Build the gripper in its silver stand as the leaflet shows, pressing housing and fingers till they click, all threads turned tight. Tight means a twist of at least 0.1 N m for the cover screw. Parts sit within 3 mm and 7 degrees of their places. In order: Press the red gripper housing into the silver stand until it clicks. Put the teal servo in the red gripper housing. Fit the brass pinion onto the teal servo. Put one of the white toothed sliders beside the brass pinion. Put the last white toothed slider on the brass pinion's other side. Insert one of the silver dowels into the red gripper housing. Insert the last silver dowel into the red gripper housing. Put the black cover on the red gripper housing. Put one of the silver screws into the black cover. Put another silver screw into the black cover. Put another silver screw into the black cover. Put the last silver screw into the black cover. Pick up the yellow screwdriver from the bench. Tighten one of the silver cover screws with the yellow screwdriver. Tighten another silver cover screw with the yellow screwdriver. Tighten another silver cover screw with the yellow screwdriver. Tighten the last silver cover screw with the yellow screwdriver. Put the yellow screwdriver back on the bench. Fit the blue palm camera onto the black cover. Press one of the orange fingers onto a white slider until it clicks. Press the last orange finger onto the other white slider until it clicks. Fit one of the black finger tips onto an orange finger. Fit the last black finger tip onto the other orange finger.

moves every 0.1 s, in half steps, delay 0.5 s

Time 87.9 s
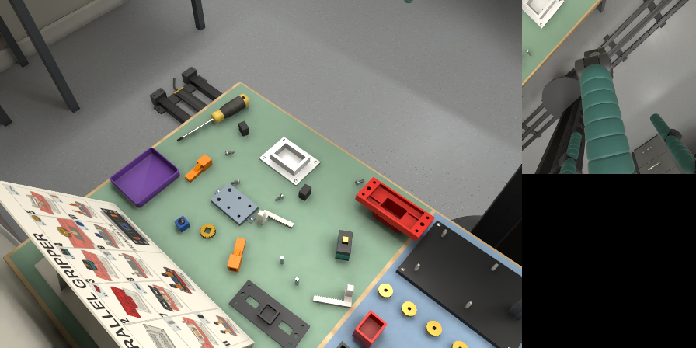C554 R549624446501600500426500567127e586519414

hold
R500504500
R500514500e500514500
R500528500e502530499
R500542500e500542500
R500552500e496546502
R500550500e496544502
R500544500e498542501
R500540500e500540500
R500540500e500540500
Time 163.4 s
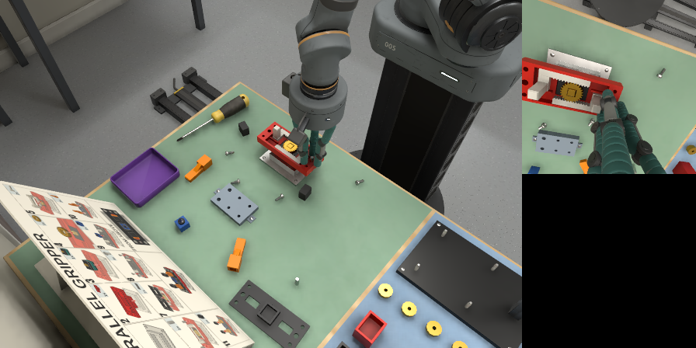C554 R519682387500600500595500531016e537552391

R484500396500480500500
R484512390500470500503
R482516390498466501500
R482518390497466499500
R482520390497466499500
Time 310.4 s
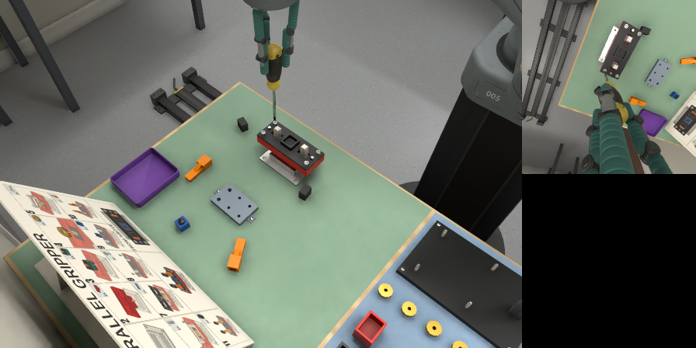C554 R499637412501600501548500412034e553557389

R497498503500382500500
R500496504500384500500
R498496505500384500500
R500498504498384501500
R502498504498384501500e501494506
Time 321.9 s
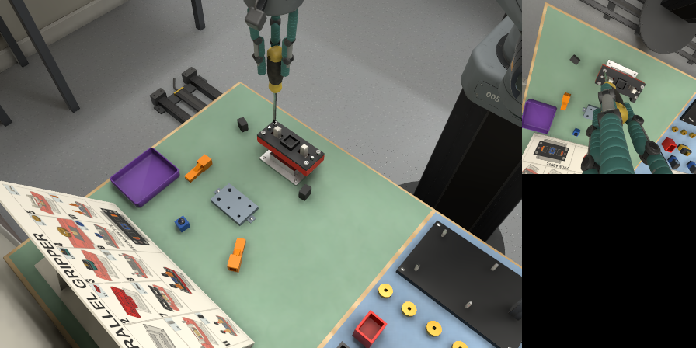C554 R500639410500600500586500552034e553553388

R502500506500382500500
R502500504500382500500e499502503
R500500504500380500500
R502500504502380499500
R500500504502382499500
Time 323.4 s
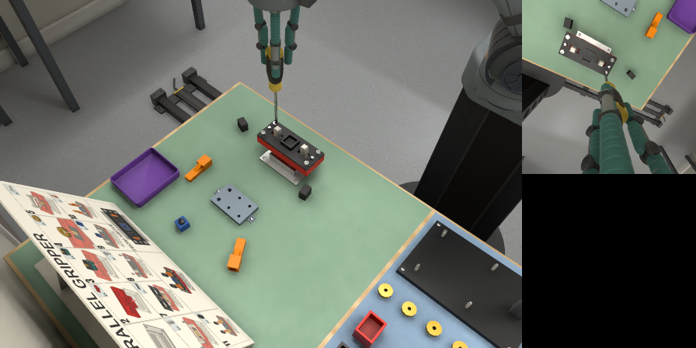C554 R501639412500600499409500458034e552547392

R500510496500624500500
R498510496497622499500
R497510497497624499500
R496510495499624498500
R496510495500622500500
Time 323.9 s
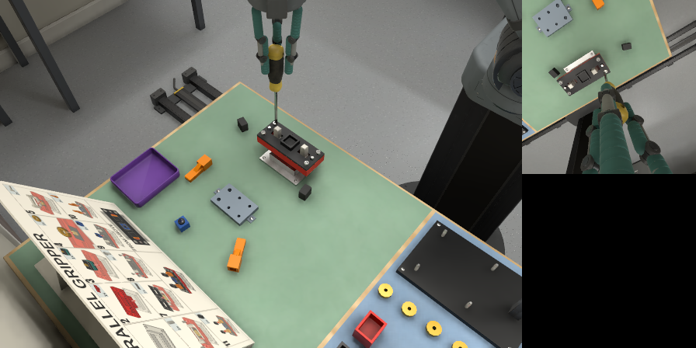C554 R501639411500600500420500560034e553549390

R496510495498622501500
R497508497498624501500
R495508498497624499500
R496508500497624499500
R497506499498622501500e500518500
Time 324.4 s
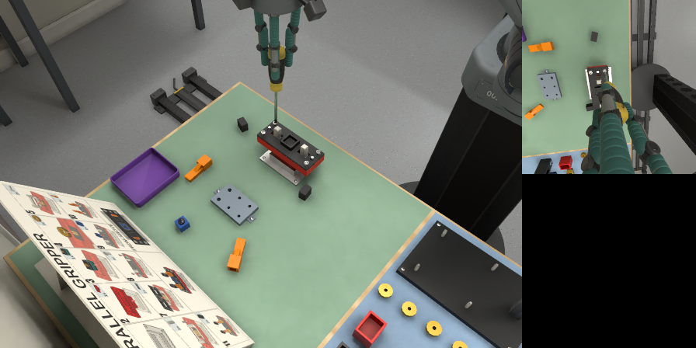C554 R501639410500600501519499598034e553551389

R498506501498622501500
R498506501498622501500
R499506503498624501500
R499506503500624500500
R501506502500616500500
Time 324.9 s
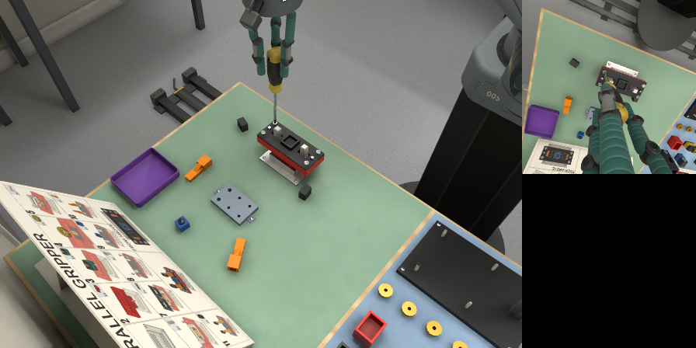C554 R500640410501600501597499526034e552554389

R500506500500574500500
R500506500500528500500
hold
hold
hold
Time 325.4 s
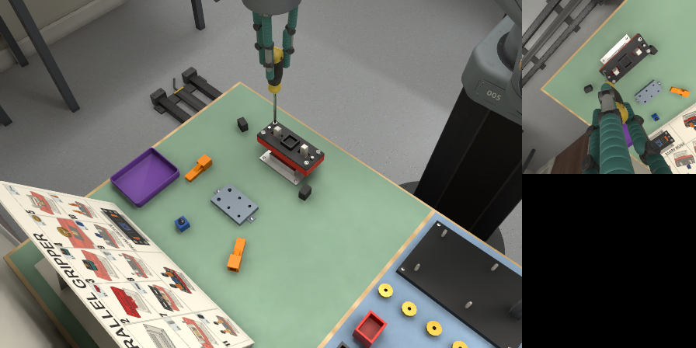C554 R499640411501600500565500424034e552557389

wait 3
R500500500500496500500
R499496498500482500500
R499496498500444500500
R498496496500404500500
R500498496500386500500
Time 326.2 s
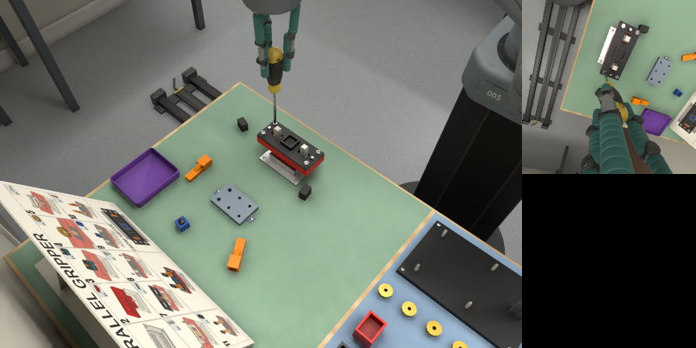C554 R499640411501600500538500408034e552557389

R500500496500382500500e503496497
R500500496498382501500
R502498495498382501500
R503498497498382501500
R506502498500380500500
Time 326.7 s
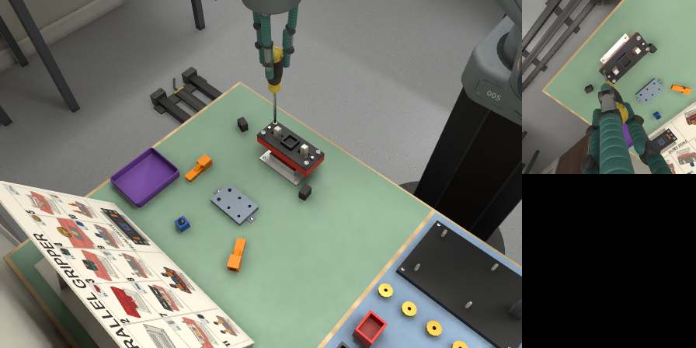C554 R499639411501600501578500438034e552556389

R504502500500380500500
R504502500500380500500
R504502500500382500500
R504502500500382500500
R503502501500380500500e499498503
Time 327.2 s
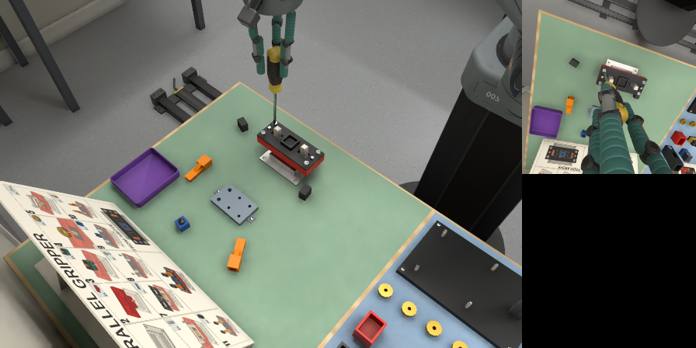C554 R500639410500600500591500542034e553554389

R503502503500380500500
R502502504502382499500
R502500504502382499500
R501500506502380499500
R501500506500380500500
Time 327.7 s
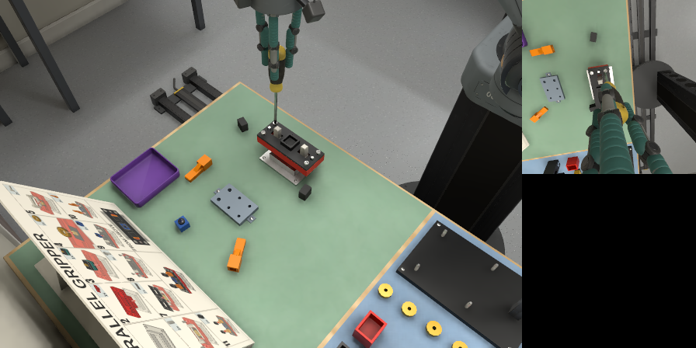C554 R501639410499600500503500600034e554550389

R500500504500382500500
R497502503500382500500
R497504503501380502500e495500504
R497506503501396502500
R500508500503480501500
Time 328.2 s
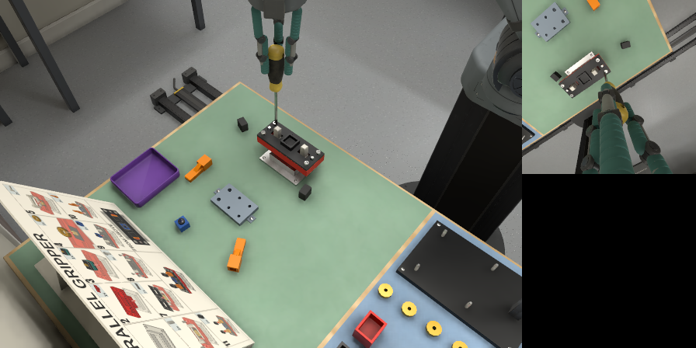C554 R501639411500600500412500548034e554548390

R501510497502570499500
R502510499502612499500
R502510499499620498500
R501510497499622498500
R500510496499624498500
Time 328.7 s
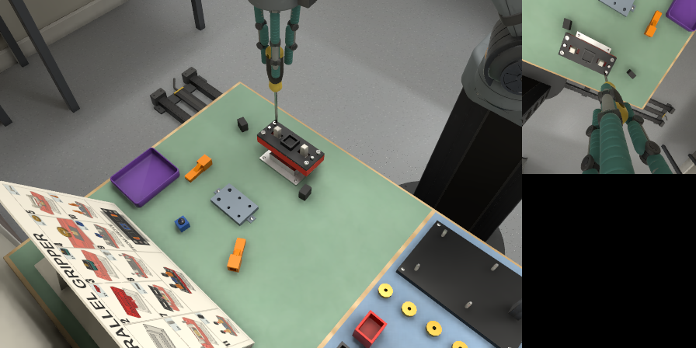C554 R501639412500600499411500454034e552547392

R499510494499624498500e503516492
R500510496500624500500
R499512494500624500500
R498512494498622501500
R497512497496622502500
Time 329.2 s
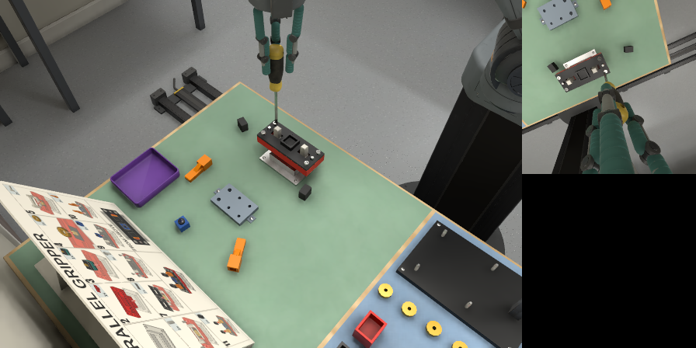C554 R501639411500600500414500551034e553548391

R495512498497624499500
R492512497497624499500
R495512498500622500500
R496512500499624503500
R496512500498624501500e502522499
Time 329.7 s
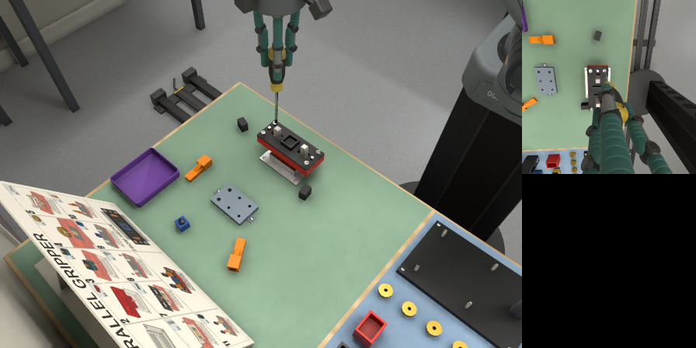C554 R501639410500600501508499600034e554551389

R494512501500624500500e497524499
R494512501500622500500e498512501
R497512503500622500500e501508502
R499508503498624501500e499516503
R501508502498624501500e504516500
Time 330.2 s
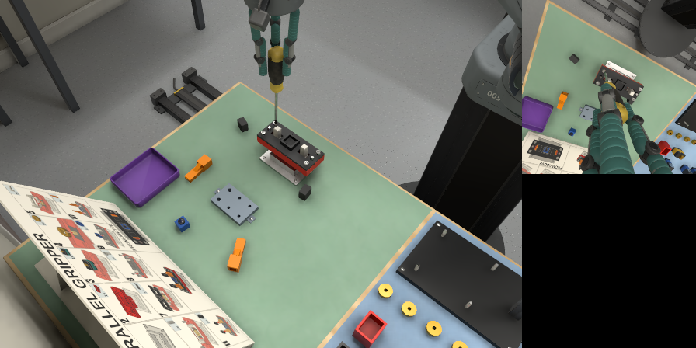C554 R500639410500600501593500536034e553553389

R503508501500614500500e501510502
R500508500500574500500
hold
R500506500497506499500
hold
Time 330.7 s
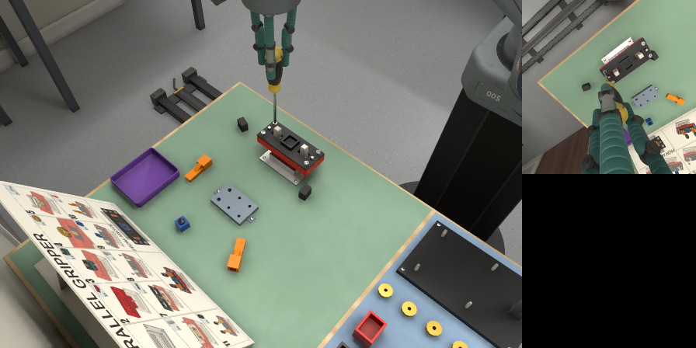C554 R499640411501600501573500432034e552556389

R499506498500502500500
hold
hold
hold
hold
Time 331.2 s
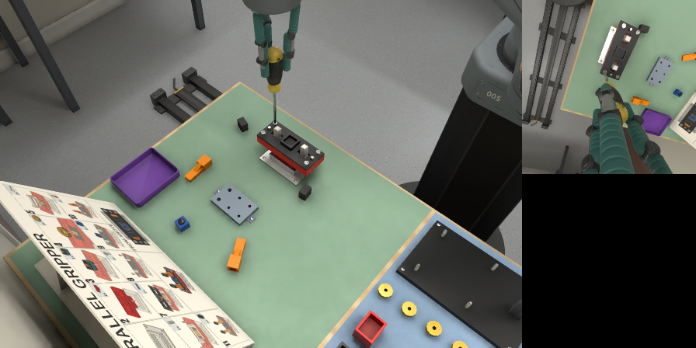C554 R499640412501600500538500407034e552557389

hold
R499502498500494500500
R499496498500482500500
R498496496500444500500
R500496496498404501500
R500498496498384501500
R500500496498382501500
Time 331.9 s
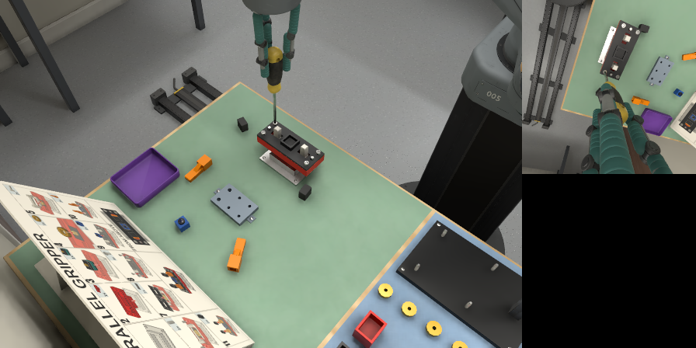C554 R499640412501600501538500407034e552557389

R500500496500382500500
R502500495500382500500
R503500497498382501500e504496500
R506500498498380501500
R506500498498380501500
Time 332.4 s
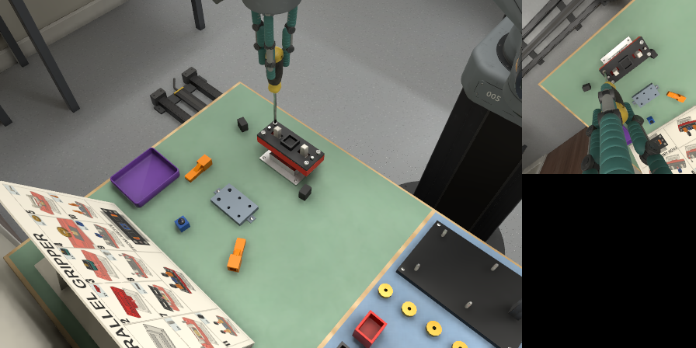C554 R499639411501600501585500447034e552555389

R504500498499380498500
R504500498499382498500
R503500501500382500500
R503500503498380501500
R503500503500382500500
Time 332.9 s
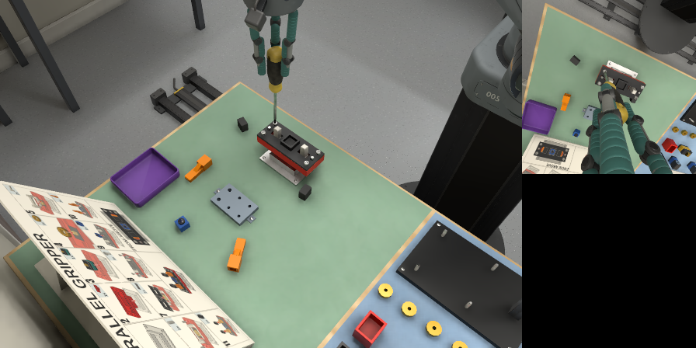C554 R500639410500600501586500552034e553553388

R502500504500382500500
R502500504500380500500
R500500504500380500500e497502503
R500500504500380500500
R500500504502380499500
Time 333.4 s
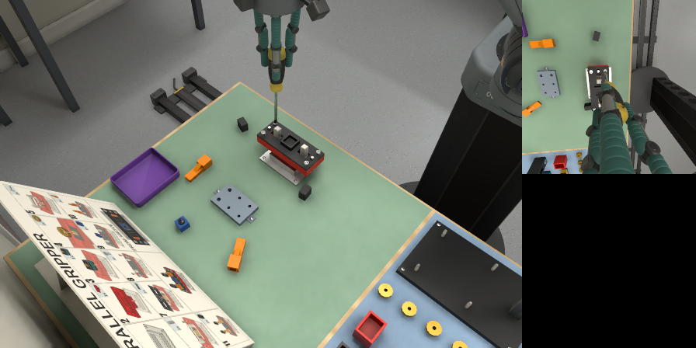C554 R501639410500600500492500600034e554550389

R498502505503382501500
R498504505501382502500
R497506503500398500500
R500506500499478498500
R503506497499568498500
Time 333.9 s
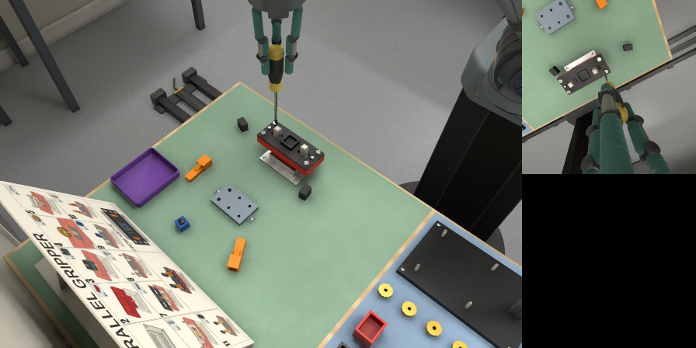C554 R501639411500600499407500537034e553549390

R505506496499614498500
R504506494499622498500
R502506495499622498500
R502506495499622498500
R500506496497622499500e500516496
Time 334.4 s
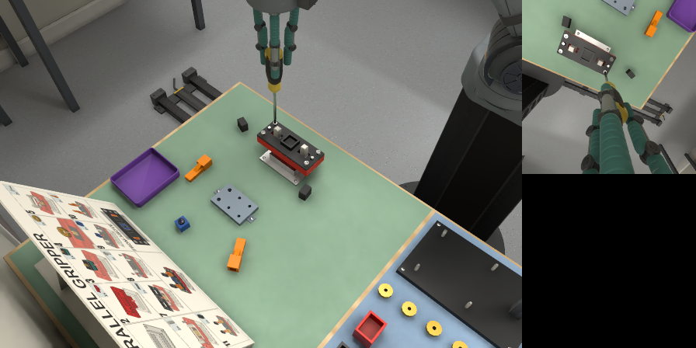C554 R501640412500600500409500458034e552547392

R500506496497624499500
R499506494497624499500
R499506494497622499500
R498506496497624499500
R497506497497624499500
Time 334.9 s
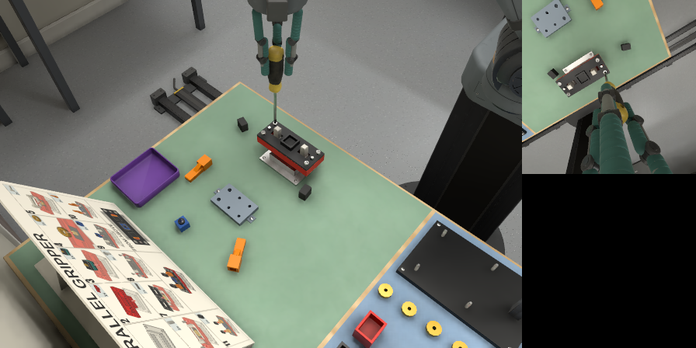C554 R501640411499600501420499560034e553548390

R497506497497622499500
R497506497497624499500
R497506499497624499500
R498506501497624499500e495516504
R498506501497624499500
